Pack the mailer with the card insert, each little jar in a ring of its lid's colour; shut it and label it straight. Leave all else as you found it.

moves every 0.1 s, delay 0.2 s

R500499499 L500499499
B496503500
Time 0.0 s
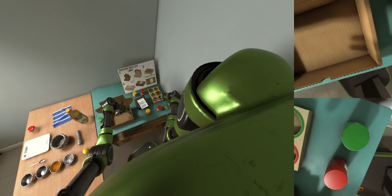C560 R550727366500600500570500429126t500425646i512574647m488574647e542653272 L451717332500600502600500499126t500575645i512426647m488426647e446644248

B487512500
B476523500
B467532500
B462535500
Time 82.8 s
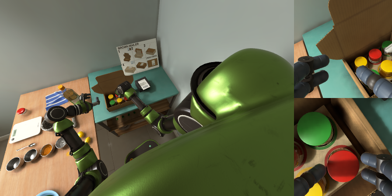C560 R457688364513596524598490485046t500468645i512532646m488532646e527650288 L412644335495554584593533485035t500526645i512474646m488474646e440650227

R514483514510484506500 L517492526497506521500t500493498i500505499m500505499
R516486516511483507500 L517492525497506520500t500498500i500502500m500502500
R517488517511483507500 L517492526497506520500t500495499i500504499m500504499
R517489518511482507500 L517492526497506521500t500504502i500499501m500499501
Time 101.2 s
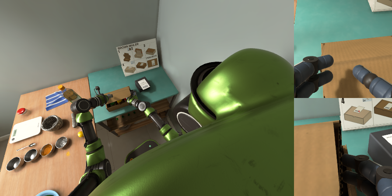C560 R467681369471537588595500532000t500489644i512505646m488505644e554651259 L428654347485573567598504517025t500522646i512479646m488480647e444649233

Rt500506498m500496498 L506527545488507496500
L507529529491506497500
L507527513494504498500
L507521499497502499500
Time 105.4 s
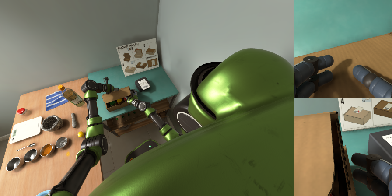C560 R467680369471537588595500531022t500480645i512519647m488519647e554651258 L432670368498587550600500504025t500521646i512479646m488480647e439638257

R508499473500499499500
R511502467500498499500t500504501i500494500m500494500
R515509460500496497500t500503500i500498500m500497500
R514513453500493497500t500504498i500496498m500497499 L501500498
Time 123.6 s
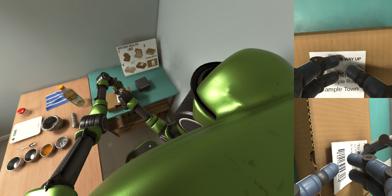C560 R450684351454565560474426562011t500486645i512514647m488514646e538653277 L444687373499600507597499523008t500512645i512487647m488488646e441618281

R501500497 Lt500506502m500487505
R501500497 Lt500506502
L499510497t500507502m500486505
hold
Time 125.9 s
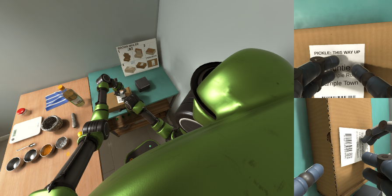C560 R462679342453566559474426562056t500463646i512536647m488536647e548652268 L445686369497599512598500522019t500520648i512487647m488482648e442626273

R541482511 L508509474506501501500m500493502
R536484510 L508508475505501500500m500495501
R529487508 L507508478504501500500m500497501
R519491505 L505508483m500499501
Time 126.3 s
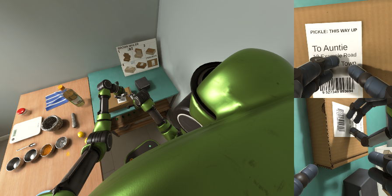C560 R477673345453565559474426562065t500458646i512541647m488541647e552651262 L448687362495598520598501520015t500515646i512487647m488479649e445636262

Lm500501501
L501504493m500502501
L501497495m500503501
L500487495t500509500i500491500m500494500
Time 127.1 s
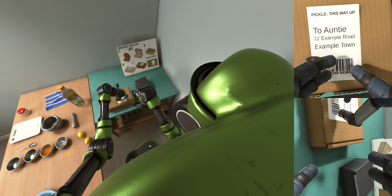C560 R485669348454566560474426562066t500458646i512541647m488541647e552651259 L450683356495597524598500519027t500522646i512480647m488475649e447640254

L469470482
L467471481
L466471481500500500500
L466471481
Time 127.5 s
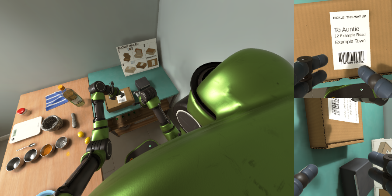C560 R485669348454566560474426562066t500458646i512541647m488541647e552651259 L443672352495597524598500519039t500529646i512472647m488472647e444641253

L467471481
L471475483
L477480487
L485488491
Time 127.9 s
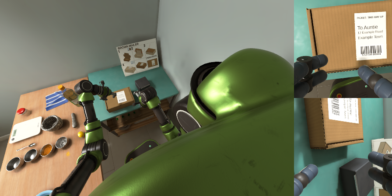C560 R485669348454566560474426562066t500458646i512541647m488541647e552651259 L429661344496597524598500519039t500529646i512472647m488472647e438641252

L492493495
hold
hold
hold
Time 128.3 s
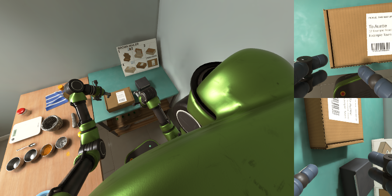C560 R485669348454566560474426562066t500458646i512541647m488541647e552651259 L424656342496597524598500519039t500529646i512472647m488472647e436640252

hold
hold
L501500499
R501499498
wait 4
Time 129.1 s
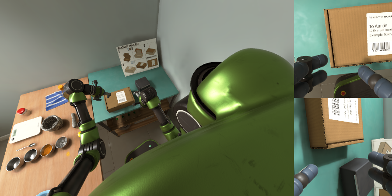C560 R485669348454566560474426562066t500458646i512541647m488541647e552651259 L424656342496597524598500519039t500529646i512472647m488472647e436640252

hold
hold
hold
hold
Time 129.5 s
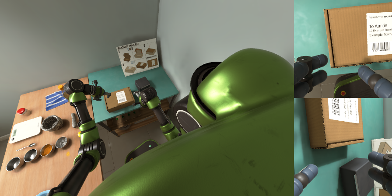C560 R485669347454566560474426562066t500458646i512541647m488541647e552651259 L424657342496597524598500519039t500529646i512472647m488472647e436640252

hold
hold
hold
hold
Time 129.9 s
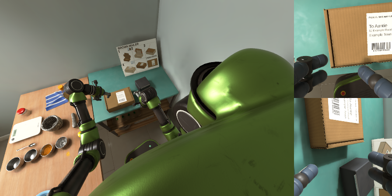C560 R485669347454566560474426562066t500458646i512541647m488541647e552651259 L424657342496597524598500519039t500529646i512472647m488472647e436640252

done
